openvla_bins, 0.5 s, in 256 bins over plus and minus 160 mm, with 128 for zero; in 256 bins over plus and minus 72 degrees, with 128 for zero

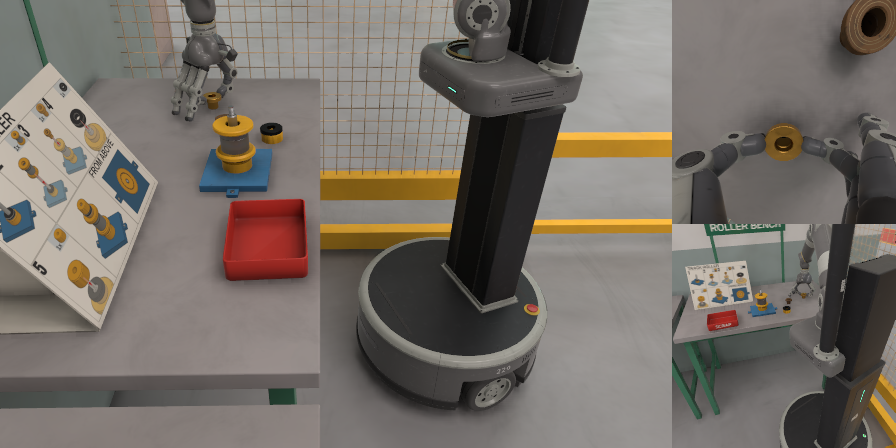R -329 -331 1477, -1 81 59, -62 46 -64, 40, tips 0 -33 158, 30 102 173, 0 30 160, -30 96 176. Camera 1490, 1 -81 -59

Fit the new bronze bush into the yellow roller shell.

132 103 94 128 128 128 43 128 128 128 128 125 130 128 128 128 128 127 128
